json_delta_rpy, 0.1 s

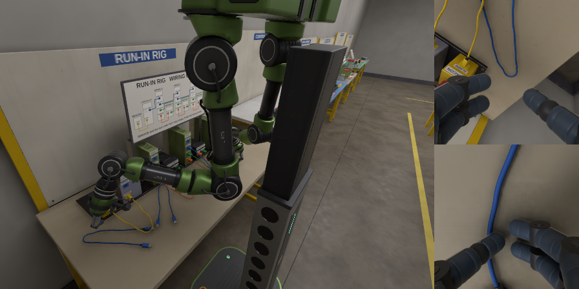R 328 -410 17, 1 1 -100, 87 50 1, 4, tips 0 -10 144, 12 11 146, -12 11 146. L 344 450 243, 41 -8 -91, -41 87 -27, 30, tips 0 24 145, 12 -23 146, -12 -23 147. Base. Camera -254 650 843, 50 -71 -50, -80 -59 5

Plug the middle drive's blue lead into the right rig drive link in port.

{"right": {"position": {"x": -13.9, "y": 0.0, "z": 3.9}, "grip": 0.06, "thumb": {"thumb_x": 0.0, "thumb_y": -1.3, "thumb_z": 0.7}}, "left": {"grip": 0.23}}
